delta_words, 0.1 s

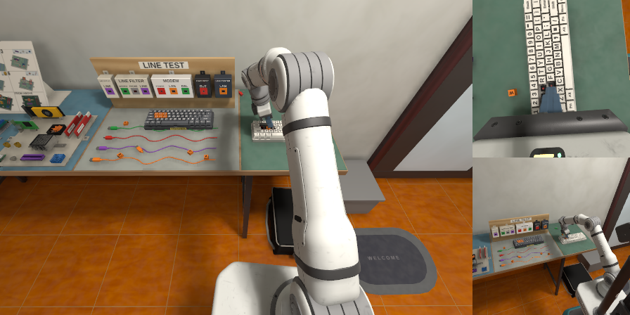R 139 583 683, 35 94 0, 0 0 -100, 0. Base. Camera 635, 0 76 65, 100 0 0

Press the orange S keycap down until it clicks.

R left 1
